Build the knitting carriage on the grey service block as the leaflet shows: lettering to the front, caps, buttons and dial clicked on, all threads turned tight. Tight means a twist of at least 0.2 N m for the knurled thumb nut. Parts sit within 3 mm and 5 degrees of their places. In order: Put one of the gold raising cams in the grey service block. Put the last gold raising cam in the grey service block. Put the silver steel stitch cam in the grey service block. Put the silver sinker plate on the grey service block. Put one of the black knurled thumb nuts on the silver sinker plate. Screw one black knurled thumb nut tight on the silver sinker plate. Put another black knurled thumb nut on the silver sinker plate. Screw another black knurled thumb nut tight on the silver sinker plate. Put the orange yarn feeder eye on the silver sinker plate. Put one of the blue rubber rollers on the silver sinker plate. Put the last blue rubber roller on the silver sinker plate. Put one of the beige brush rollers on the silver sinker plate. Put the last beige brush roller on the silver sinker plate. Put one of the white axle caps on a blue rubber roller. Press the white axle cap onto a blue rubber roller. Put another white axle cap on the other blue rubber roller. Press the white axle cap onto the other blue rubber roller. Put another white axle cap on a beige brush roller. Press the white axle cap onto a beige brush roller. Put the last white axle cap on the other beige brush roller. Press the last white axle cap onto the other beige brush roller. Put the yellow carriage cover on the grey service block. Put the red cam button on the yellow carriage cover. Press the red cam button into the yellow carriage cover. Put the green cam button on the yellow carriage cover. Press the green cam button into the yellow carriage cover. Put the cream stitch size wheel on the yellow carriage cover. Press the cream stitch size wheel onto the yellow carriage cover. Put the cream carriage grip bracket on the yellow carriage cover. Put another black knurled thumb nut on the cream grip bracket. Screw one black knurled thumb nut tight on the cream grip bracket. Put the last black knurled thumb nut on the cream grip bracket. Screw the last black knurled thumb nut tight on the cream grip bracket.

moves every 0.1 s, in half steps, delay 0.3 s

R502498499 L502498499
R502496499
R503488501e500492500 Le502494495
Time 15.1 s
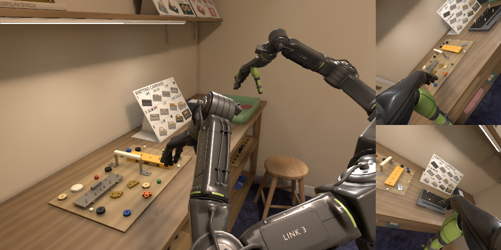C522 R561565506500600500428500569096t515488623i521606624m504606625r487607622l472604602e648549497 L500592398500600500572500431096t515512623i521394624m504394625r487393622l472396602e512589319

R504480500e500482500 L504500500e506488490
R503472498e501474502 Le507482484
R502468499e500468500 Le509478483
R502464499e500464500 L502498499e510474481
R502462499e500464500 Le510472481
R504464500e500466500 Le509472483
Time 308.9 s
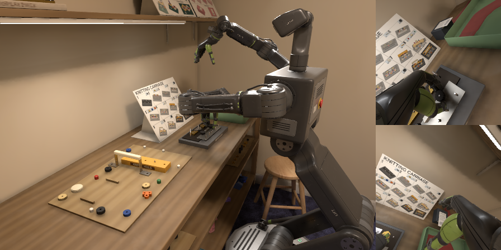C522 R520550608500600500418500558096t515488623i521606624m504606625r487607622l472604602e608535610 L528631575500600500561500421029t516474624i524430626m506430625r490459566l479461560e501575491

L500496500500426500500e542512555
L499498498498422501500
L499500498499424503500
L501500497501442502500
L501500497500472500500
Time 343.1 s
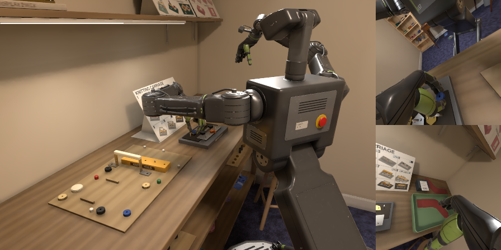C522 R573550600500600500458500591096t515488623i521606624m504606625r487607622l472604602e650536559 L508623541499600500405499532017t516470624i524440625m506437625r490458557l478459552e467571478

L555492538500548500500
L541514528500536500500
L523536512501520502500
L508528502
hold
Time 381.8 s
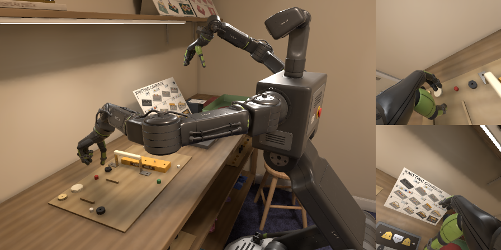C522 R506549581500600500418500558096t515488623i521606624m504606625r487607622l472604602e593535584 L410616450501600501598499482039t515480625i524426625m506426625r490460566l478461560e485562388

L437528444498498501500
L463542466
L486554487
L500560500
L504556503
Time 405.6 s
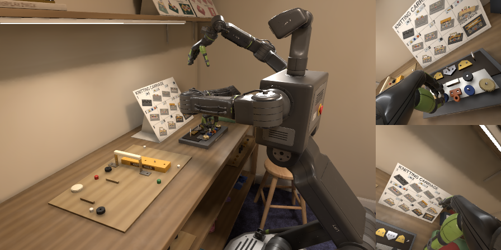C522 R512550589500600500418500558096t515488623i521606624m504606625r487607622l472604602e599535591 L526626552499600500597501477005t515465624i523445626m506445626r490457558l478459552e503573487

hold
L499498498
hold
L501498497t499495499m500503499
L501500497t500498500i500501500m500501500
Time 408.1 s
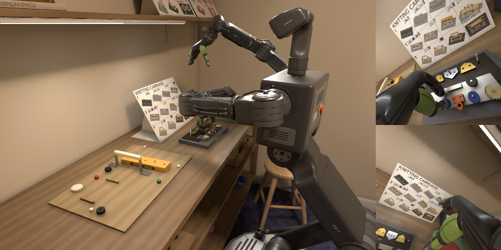C522 R512550589500600500418500558096t515488623i521606624m504606625r487607622l472604602e599535591 L521627553501600500597500477021t514472624i524436625m506436626r490460566l478460559e501574485

L498516497t503495500
Lt503494499
L498516497
hold
Lt504494499
hold
L495516496
L495518496t505494500
L494518497t505493500
hold
L495518496t505493499
hold
Lt505492498
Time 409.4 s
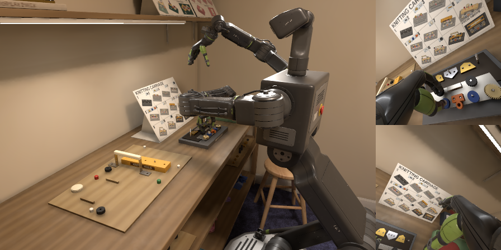C522 R512549589500600500418500558096t515488623i521606624m504606625r487607622l472604602e598535591 L522627553501600500597499477020t514471625i524436625m506436626r490460566l478460559e501574485

L496520497
Lt506492498
hold
L495518498
hold
L495516498t507495499i500498500m500498499
L495508498e500498500
L494500497t507496499e497490499
L496490497
L499480498
L499460498t503495499
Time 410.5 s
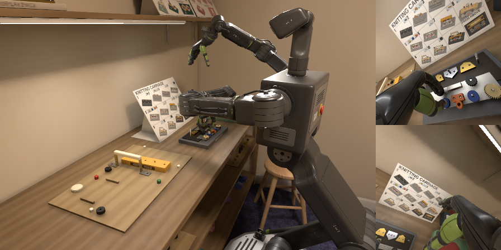C522 R512550589500600500418500558096t515488623i521606624m504606625r487607622l472604602e599535591 L522627553501600500597499477021t515471624i524435625m506435625r490460566l478460559e501573485

L494446494t496503501
L466448485500502500500t495505501e477446479
L434462475500506500500t495505501e460448453
L405478466500506500500e451474433
L393494461500506500500e453490423
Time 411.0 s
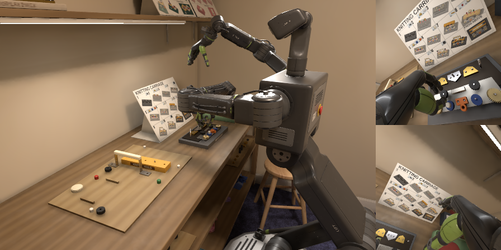C522 R511550589500600500418500558096t515488623i521606624m504606625r487607622l472604602e599535591 L520620553500600500597500478018t520467624i524434625m506434625r490460566l478460559e500569485

L391500460500508500500e457498423
L392496462503508501500e462506420
L390494463503508501500e469506424
L393504459500508500500
L389496461501506502500
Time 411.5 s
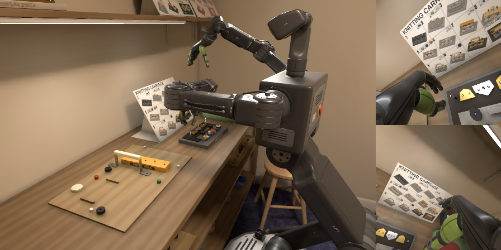C522 R511550589501600500418501558096t515488623i521606624m504606625r487607622l472604602e599536591 L496615545500600500596500472022t515472624i524434625m506434625r490460566l478460559e489562468

L389500461501506502500
L392500462501508502500
L394500463501508502500
L411514467501506502500e495506475
L431532474501504502500
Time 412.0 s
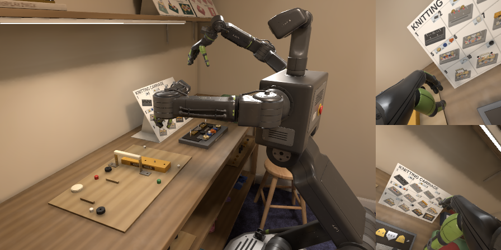C522 R511550589500600500418500558096t515488623i521606624m504606625r487607622l472604602e599535591 L466615535500600501594500465022t515472624i524434625m506434625r490460566l478460559e482563449

L460546486
L484554493
L501558497
L503552498
L504532500
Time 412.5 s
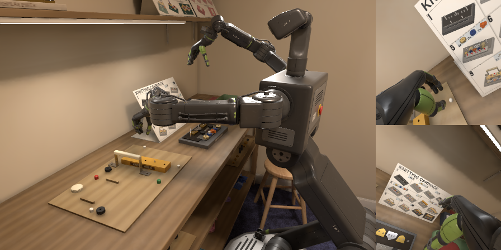C522 R511550589500600500418500558096t515488623i521606624m504606625r487607622l472604602e599535591 L444621528500600501592500460023t515472624i524434625m506434625r490460566l478460559e481567442

L502510499
hold
hold
hold
hold
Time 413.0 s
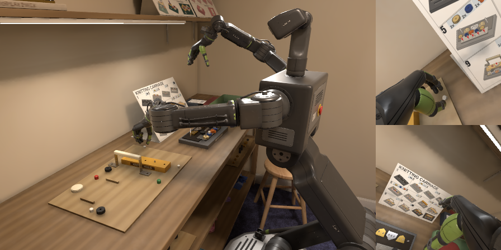C522 R511550589500600500418500558096t515488623i521606624m504606625r487607622l472604602e599535591 L443632528499600501592501460023t515472624i524434625m506434625r490460566l478460559e482573443

hold
L503496501
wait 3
L503508498500502500500
L503520498
L503522498
L502518499
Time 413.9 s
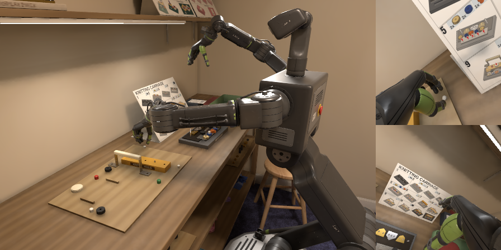C522 R511550589500600500418500558096t515488623i521606624m504606625r487607622l472604602e599535591 L443632528499600501592501460023t515472624i524434625m506434625r490460566l478460559e482573443

L502514499e502502503
L502512499
hold
hold
hold
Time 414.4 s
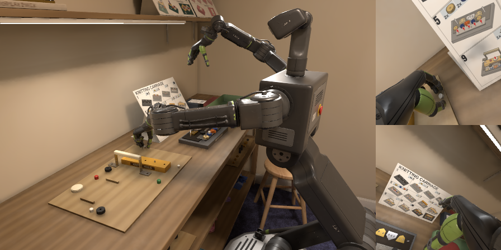C522 R511550589500600500418500558096t515488623i521606624m504606625r487607622l472604602e599535591 L444638528499600501592501460023t515472624i524434625m506434625r490460566l478460559e482575443

L502500499
L502498499
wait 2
Lt500494500i500505500m500504500
hold
Lt500494500i500505500
Lt500494500i500505500m500504501
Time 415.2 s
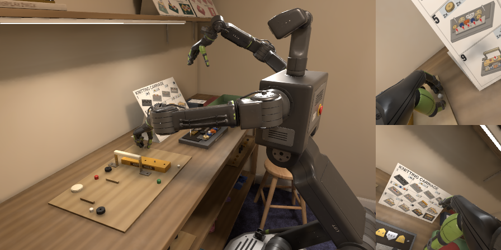C522 R511550589500600500418500558096t515488623i521606624m504606625r487607622l472604602e599535591 L444638529499600501592501460023t515472624i524434625m506434625r490460566l478460559e482575444

Lt500495500i500505500m500504501
Lt500494500i500506500m500505500
L501498497t500494500i500506500m500506500
Lt500499499i500506500m500501499
Lt500494498i500502499m500503498
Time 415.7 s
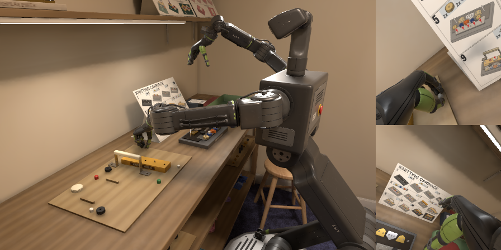C522 R511550589500600500418500558096t515488623i521606624m504606625r487607622l472604602e599535591 L444638529499600501592501460009t515465625i524442626m506440626r490460566l478460559e482575444

Lt500490496i499502498m500504497r500500497l501500498
hold
Li499502499m500505498r500500497l501500497
Lt500492498m500506498r500500497
Lr500500497l500500498
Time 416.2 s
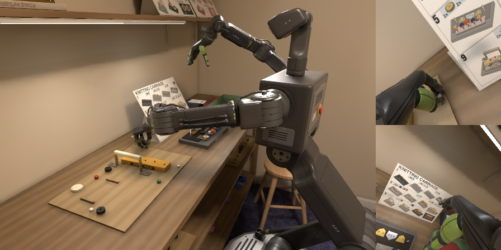C522 R511550589500600500418500558096t515488623i521606624m504606625r487607622l472604602e599535591 L444638528499600501592501460004t515464625i524447625m506442626r490460565l478460559e482575443

hold
L502484499r500500497l500499498
L503458501
L519446514500502500500
L548454537500506500500r500499499l500499498
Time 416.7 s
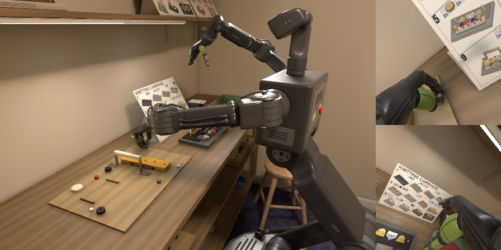C522 R511550589500600500418500558096t515488623i521606624m504606625r487607622l472604602e599535591 L444638528499600501592501460004t515462625i524446625m506441626r490460561l479460555e482575443

L574470559500510500500e506486544
L585480570500510500500e511488556
L592484570500510500500r500499499e514496563
L599488566500510500500e517496564
L599488559500510500500
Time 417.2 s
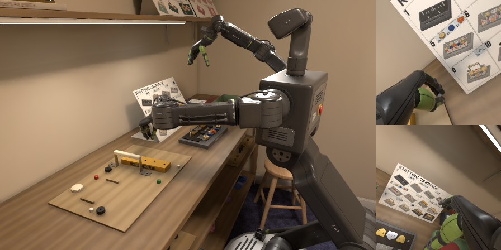C522 R511550589500600500418500558096t515488623i521606624m504606625r487607622l472604602e599535591 L453628536499600501590501456004t515463625i524446625m506441626r490459558l478459552e482570448

L601488554500512500500
L604486552500512500500
L606486546500512500500
L610486542500512500500e531490560
L610486537500510500500
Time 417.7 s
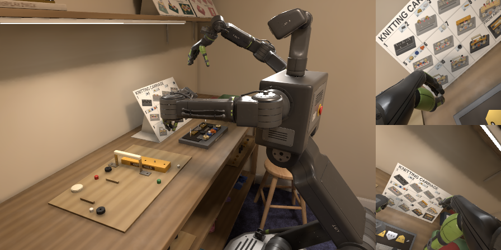C522 R512550589500600500418500558096t515488623i521606624m504606625r487607622l472604602e599535591 L479625553499600501585501447004t515463625i524446625m506441626r490458557l478459552e487569464

L611486530500510500500
L612488524500512500500
L614486519500512500500
L613486515500512500500e545496553
L593502510500510500500e538512539
